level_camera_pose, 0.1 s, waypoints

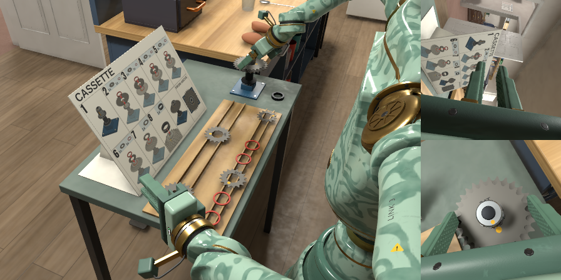R 143 615 1155, -49 78 39, 62 0 78, 97. L -106 506 470, -62 1 79, 0 -100 1, 17. Base. Camera 734, 1 64 77, 100 -1 0
R536654539451578539562500578097 L473626367438501579500400501017 B500500500

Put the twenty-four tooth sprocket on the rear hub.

R536654539451578538562500578110
